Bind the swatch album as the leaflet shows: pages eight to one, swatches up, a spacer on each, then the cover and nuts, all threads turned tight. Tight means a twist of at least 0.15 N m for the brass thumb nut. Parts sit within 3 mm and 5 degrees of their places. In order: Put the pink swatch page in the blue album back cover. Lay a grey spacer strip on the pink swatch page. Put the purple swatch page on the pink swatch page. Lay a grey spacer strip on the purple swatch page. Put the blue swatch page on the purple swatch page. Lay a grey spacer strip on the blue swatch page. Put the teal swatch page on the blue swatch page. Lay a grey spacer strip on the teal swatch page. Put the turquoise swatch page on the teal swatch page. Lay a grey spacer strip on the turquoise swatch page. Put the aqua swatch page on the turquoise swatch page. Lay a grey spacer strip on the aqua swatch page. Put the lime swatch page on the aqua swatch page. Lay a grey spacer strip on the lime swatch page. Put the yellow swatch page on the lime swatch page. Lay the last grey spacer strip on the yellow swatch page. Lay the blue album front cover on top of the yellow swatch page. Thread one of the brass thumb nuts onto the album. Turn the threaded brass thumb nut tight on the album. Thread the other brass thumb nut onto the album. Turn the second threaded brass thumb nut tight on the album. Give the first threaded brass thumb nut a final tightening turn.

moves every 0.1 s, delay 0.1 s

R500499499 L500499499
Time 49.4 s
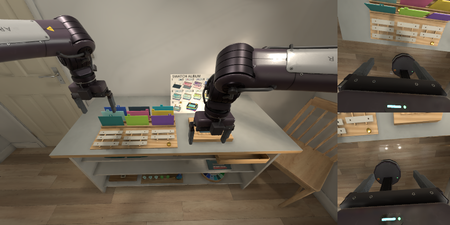C540 R534593321500600500600500505110e597513282 L427582350500600500600500505110e409506275 E497539

B502500498
B507499493
L501500499 B514498486
B521497480
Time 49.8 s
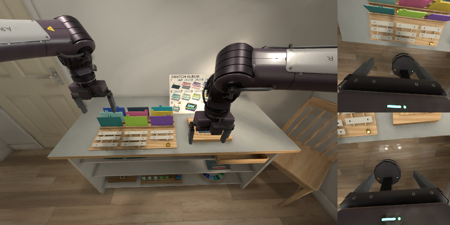C539 R534593321500600500600500505110e597513283 L427581350500600500600500505110e410507277 E497539

B528496473
B533495468
B538494463
B542493459
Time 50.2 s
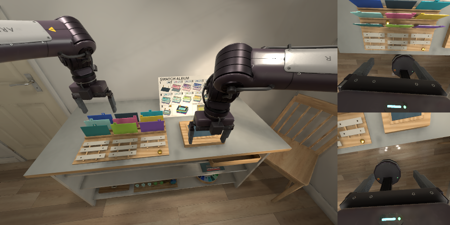C540 R534593321500600499600500505110e597513282 L427582350500600500600500505110e410507276 E497539

B545493456
B547492454
R501500499 B548492453
B548492452
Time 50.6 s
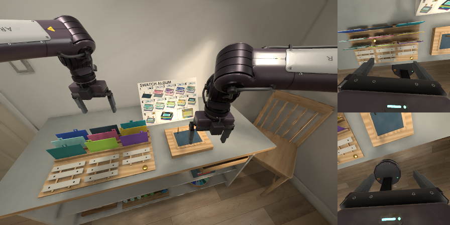C540 R534593321500600499600500505110e597513282 L427582350500600500600500505110e410507276 E497539

L501499498 B547492453
B545492456
B542493459
B538494463
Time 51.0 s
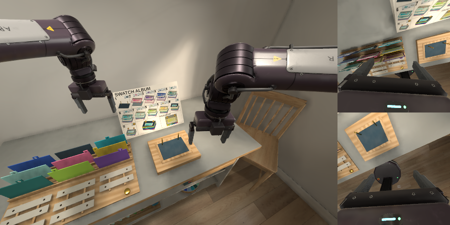C540 R534593320500600499600500505110e597513281 L427582350500600500600500505110e409506275 E497539

B533495467
B527496473
B521497479
B515498486
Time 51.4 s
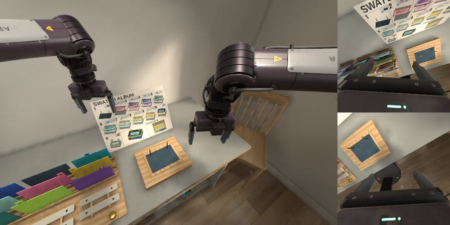C540 R534593320500600499600500505110e597513281 L427582349500600500600500505110e409506274 E497539

B508499492
hold
hold
hold
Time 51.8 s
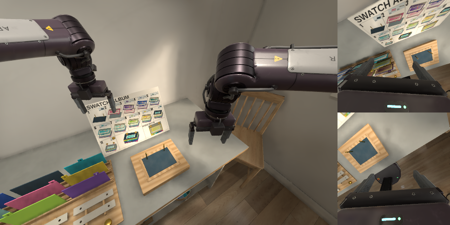C540 R534593320500600499600500505110e597513281 L427581349500600500600500505110e409506275 E497539

hold
hold
hold
hold
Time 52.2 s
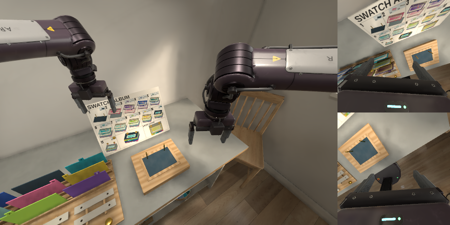C540 R534594321500600499600500505110e597513282 L427582350500600500600500505110e409506275 E497539

hold
hold
hold
E508504
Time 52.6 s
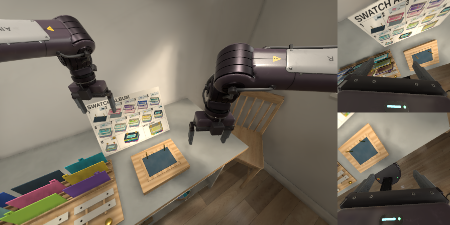C540 R534593321500600500600500505110e597513282 L427581350500600500600500505110e409506276 E497539

E532514
E565529
E596544
E615552
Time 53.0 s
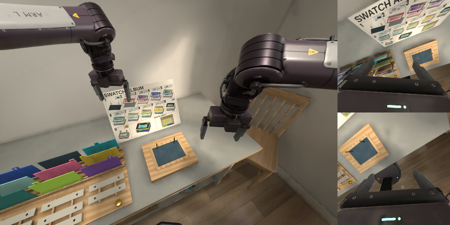C544 R549592314500600499599500489110e604511266 L448580361500600500599500489110e418505290 E507544

E616553
E599545
E567531
hold
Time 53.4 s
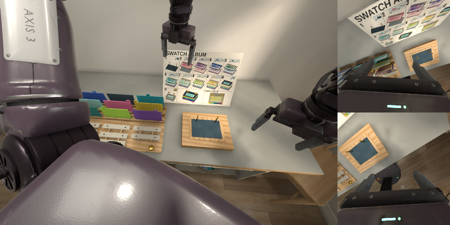C556 R582588285500600500583500445110e609507217 L513576373500600500583500445110e455501324 E534556

hold
hold
hold
hold
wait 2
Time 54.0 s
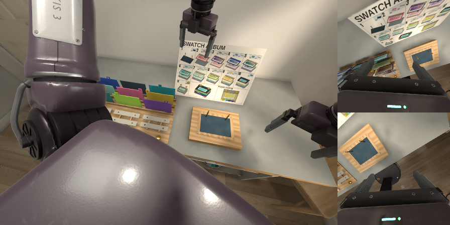C558 R586587279500600500579500438110e607507209 L524575372500600500578500438110e463500327 E539558

R499497499 L499497499
R499492499e500493503 L499492499e504494501
R500486499e500485503 L499485499e504486501
R499480499e500480503 L500480498e504481501
R499475498e499478502 L499476498e505479500
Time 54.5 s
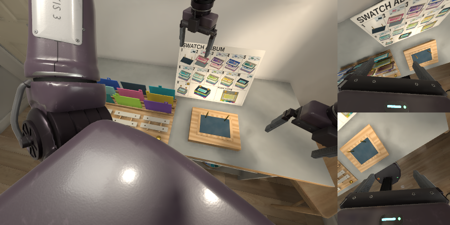C559 R586587279500600499579500438110e607505208 L524575372500600500578500438110e462499327 E539558

R499472499e499477502 L499472499e506478499
R500476499e499479502 L499475499e505479500
R500479499e500480503 L500479499e505481500
R499480499e500481503 L499480499e504481501
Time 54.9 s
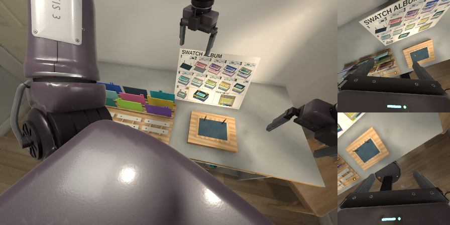C558 R586585279500600500579500438110e607505208 L524574372500600500578500438110e463498327 E539558

R499480499e500480503 L499479499e504481501
R499480499e500480503 L499480498e504481501
R499478499e500480502 L499479498e504481500
R499479499e500480502 L499479499e505481501
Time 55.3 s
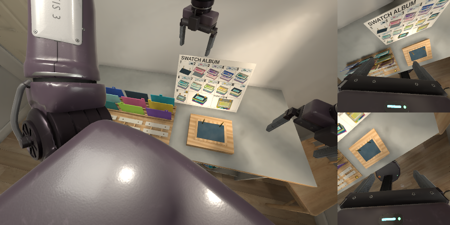C559 R586586279500600500579500438110e607506208 L524574372500600500578500438110e463500327 E539558

R499480498e500480503 L499479499e505481501
R500481498e500480503 L500480498e504481501
R500481499e500480503 L500481498e504481501
R499483499e501481504 L499484499e503483502
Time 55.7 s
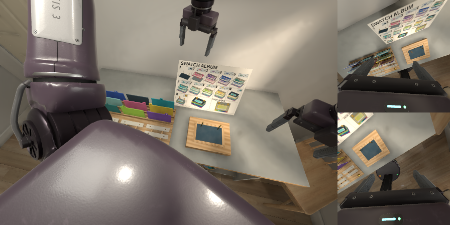C558 R586586279500600499579500438110e607505208 L525574372500600500578500438110e463498327 E539558

R499489499e501487504 L499490499e503488503
L499496499
hold
hold
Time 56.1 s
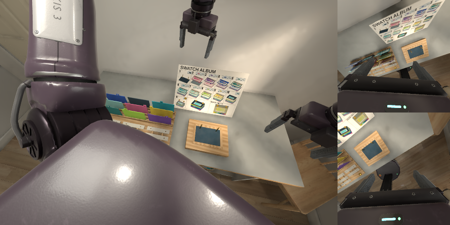C558 R586588279500600500579500438110e608507209 L525576372500600500578500438110e462500328 E539558

hold
hold
R501509507500497500460e495495511 L490509497501504499460
R503521517500494499460e494496521 L481520497502508498460
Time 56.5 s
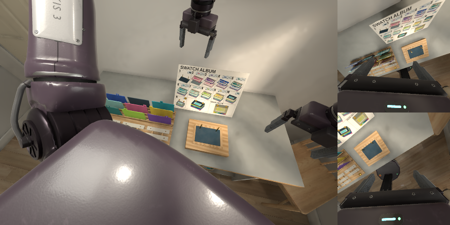C558 R586589281499600499580500440110e606506210 L523577372500600501577500436110e459501328 E539558

R504530527501492498460 L472530499502512496460
R505536533501491499460 L466537499502515495500
R506540535501490499460 L464540498503517495460e452530511
R506541535501489499460 L465540496503517495460e451540511
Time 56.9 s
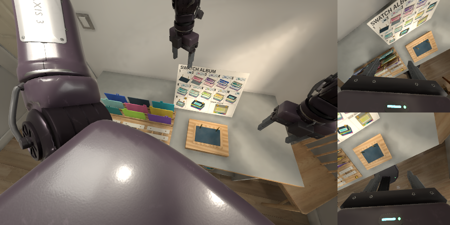C559 R589602292501600500586499449069e606508220 L512590371506600503564498423073e446506331 E539558

R507542533501490499460e497526540 L465540495503517495466e452548508
R507542532501491499460e497532538 L465539494503517495500e454551502
R506543531501491500467e496538536 L465540494503517495500e457550495
R505544531501491500500 L465540495503518495500e461546488
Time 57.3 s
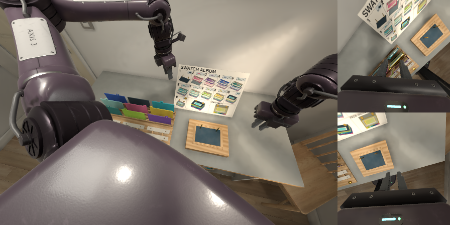C559 R592621307502600500593498462011e604519237 L497608369515599505542498409032e423526333 E539558

R505545530501492500500 L465540495503518495500e464544483
R505544529500493500500 L465540495504517495500e469538479
R504542528500493501500e479540533 L464540495504517496500
R503540526500493501500e480545528 L465539495503517496500
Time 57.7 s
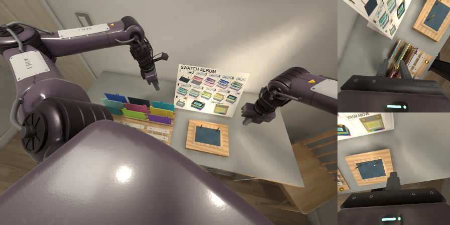C559 R594640321501600500596499474000e599533252 L481627368524597505516501401032e406546324 E539558

R503532520501495501500e481538521 L464538493503517496500e480515478
R502522513501497500500e483528515 L463536491502516496500e483507479
R501510505e489516508 L459529484501513498500e484502478
L456520477500510500500e484503475
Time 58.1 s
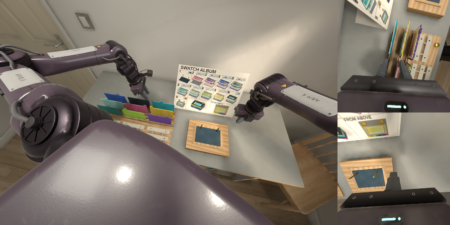C559 R595653329500600500598500480000e591550261 L462645364530595500490504401032e395554310 E539558

L457510472498507502500e485504473
L460504470497505504500e488505476
L469501476497503503500
L478500483498502502500
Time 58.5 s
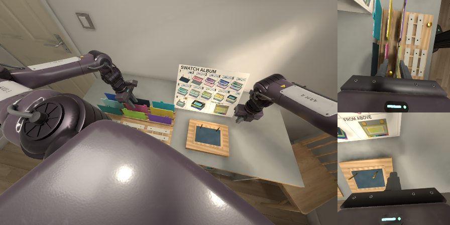C559 R595653329501600500598500480000e592550261 L447648354527596495482500402032e390556301 E539558

L489500490499501502500
L497500496
hold
L500499499
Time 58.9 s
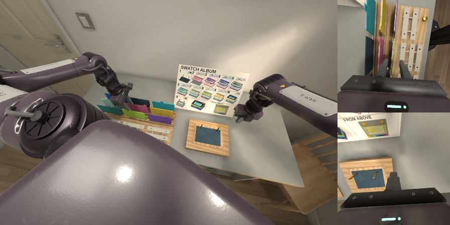C559 R595653329500600500598500480000e591550261 L443649351525597494480499402032e388556296 E539558

hold
R500499498
L500498498
hold
L501498498
hold
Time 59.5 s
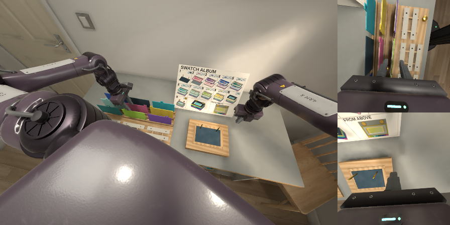C559 R595653329500600500598500480000e591550261 L443648351525597494480499402032e388555296 E539558

L500499498
hold
L501501504
L503505514
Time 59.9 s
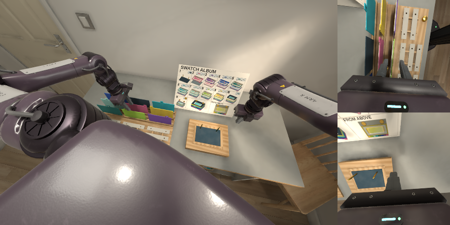C559 R595653329501600500598500480000e591550261 L443649352525597494481499402032e388555297 E539558

L505509523
L506512527
L505516523
L502522512500500500500
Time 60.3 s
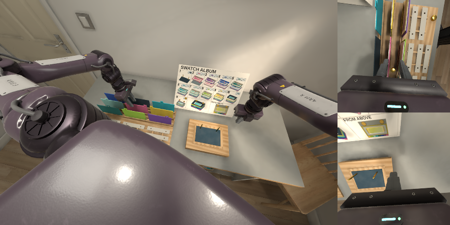C559 R595653329500600500598500480000e591550261 L445654362525597493480498402032e394553309 E539558

L500524503
L500523499
L500517498501500500468
L500508498
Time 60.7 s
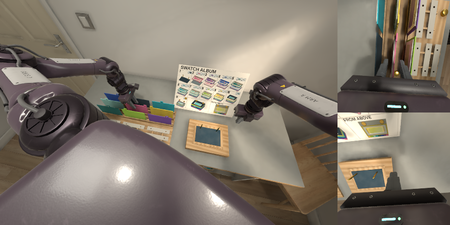C559 R595653329501600500598500480000e591550261 L445665363525597493480498402032e398552315 E539558

hold
L500499499
hold
hold
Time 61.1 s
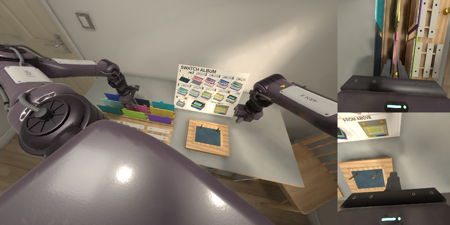C559 R595653329500600500598500480000e591550261 L445665364525597493480498402006e398552315 E539558

hold
hold
hold
L500487497
L500474497500501500500
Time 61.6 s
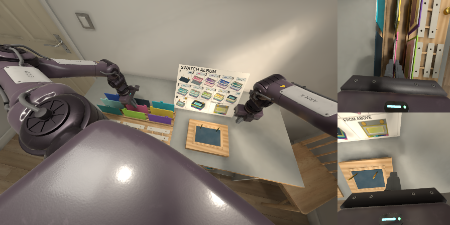C559 R595653329500600500598500480000e591550261 L445665363525597494480499402005e398552315 E539558

L500466494505501499500e485497478
L500463490511502497500
L499463488515503496500
L500464489517503495500
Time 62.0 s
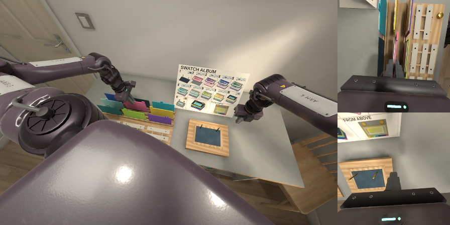C559 R595653329500600500598500480000e591550261 L445648360528596507478514403005e388552297 E539558

L501466489517503495500
L504468489517504495500e490504451
L512473490517505494500e495507457
L520478490516506494500e498507464
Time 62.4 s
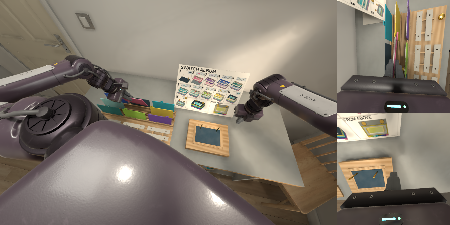C559 R595653329500600500598500480000e591550261 L447635357536588529474540412005e383553275 E539558

L532488491515507493500e500507478
L543497493514508493500e501510494
L550503495513510493500e501511508
L553506495512511492500e502514516
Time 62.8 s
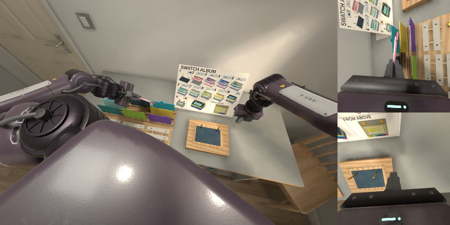C558 R595653330500600500598500480000e591550262 L465632354549577541469560426005e384557270 E539558

L554507494512510492500e502514521
L554507493512510493500e504507535
L554507493512510493500e507493555
L553508493512510493500e515484573
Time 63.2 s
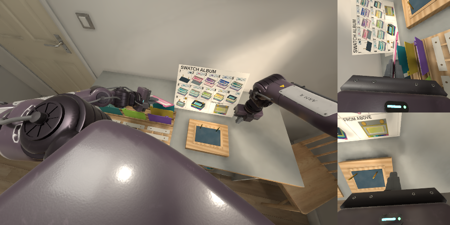C558 R595653330501600500598500480000e591550262 L485635353562564545466573441005e384561278 E539558

L547508492511508494500e528480583
L543507490509506495500
L543508487509504495500
L545508483510502495500e563513568
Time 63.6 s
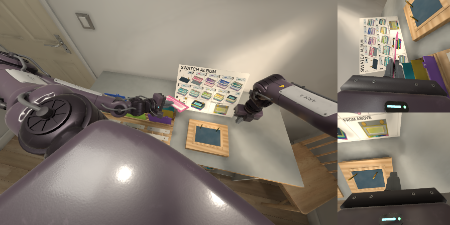C559 R595654329501600500598499480000e591550261 L506639350572552547468584457005e395554311 E539558

L545508478509498495500e564532551
L545509473508495496500e562549533
L543508471508492496500e559564514
L539508468507488496500e555575495
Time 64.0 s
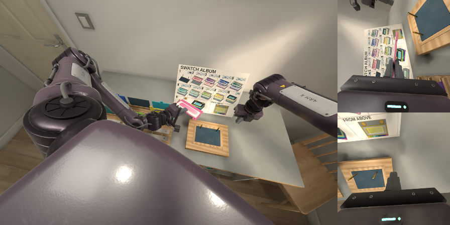C559 R595653329501600500598500480000e591550261 L527643339572539557476592468005e427573334 E539558

L533508468505487497500e548575478
L526507472504489498500e535563469
L522505477504491498500e518555458
L522505478504491498500e508553444
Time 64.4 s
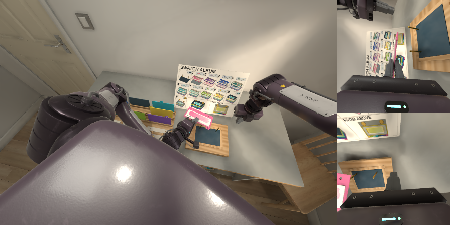C559 R594653329500600500598500480000e590550261 L540647327563533571484594470005e442602322 E539558

L525506475504490497500e511554426
L528507472505488497500e521549414
L529509470505487498500e532536414
R501499498 L528510470505488498500e538520422
